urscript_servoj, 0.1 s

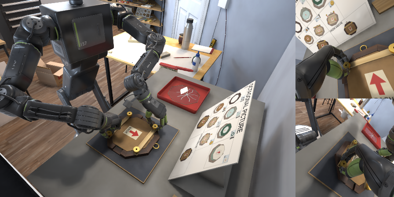R joints 54 44 -56 83 100 -87 -78, 457 -203 51, -1 -1 -100, -32 95 -1, 16, tips 15 31 124, 24 62 125, 6 62 125, -10 40 59, -21 40 53. L joints 76 1 -93 69 41 -84 95, 573 -37 52, 0 1 -100, -93 -36 0, 17, tips 15 -31 124, 24 -63 125, 6 -61 125, -10 -40 59, -21 -40 54. Torso joints 461. Base. Camera 879 -452 632, -50 59 -64, 74 67 4
servoj([0.9456, 0.7628, -0.9740, 1.4446, 1.7437, -1.5102, -1.3653]) # right
rq_move(211) # right
set_thumb([0.015, 0.031, 0.124]) # right
set_index([0.024, 0.062, 0.125]) # right
set_middle([0.006, 0.062, 0.125]) # right
set_ring([-0.010, 0.040, 0.059]) # right
set_little([-0.021, 0.040, 0.053]) # right
servoj([1.3281, 0.0154, -1.6236, 1.2088, 0.7073, -1.4744, 1.6645]) # left
rq_move(211) # left
set_thumb([0.015, -0.031, 0.124]) # left
set_index([0.024, -0.063, 0.125]) # left
set_middle([0.006, -0.061, 0.125]) # left
set_ring([-0.010, -0.040, 0.059]) # left
set_little([-0.021, -0.040, 0.054]) # left
set_torso([0.461])
set_base([0.000, 0.000, 0.0000])

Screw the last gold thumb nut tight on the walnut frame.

servoj([0.8374, 0.9129, -0.9391, 1.6780, 1.6264, -1.1778, -0.8622]) # right
rq_move(250) # right
set_thumb([0.017, 0.047, 0.119]) # right
set_index([0.022, 0.054, 0.122]) # right
set_middle([0.006, 0.055, 0.122]) # right
set_ring([-0.010, 0.041, 0.058]) # right
set_little([-0.021, 0.041, 0.051]) # right
servoj([1.3449, 0.1701, -1.6457, 1.3532, 0.7534, -1.1677, 1.2811]) # left
rq_move(251) # left
set_thumb([0.016, -0.046, 0.119]) # left
set_index([0.023, -0.056, 0.123]) # left
set_middle([0.006, -0.055, 0.122]) # left
set_ring([-0.010, -0.041, 0.058]) # left
set_little([-0.021, -0.040, 0.053]) # left
set_base([0.000, 0.000, -0.0003])
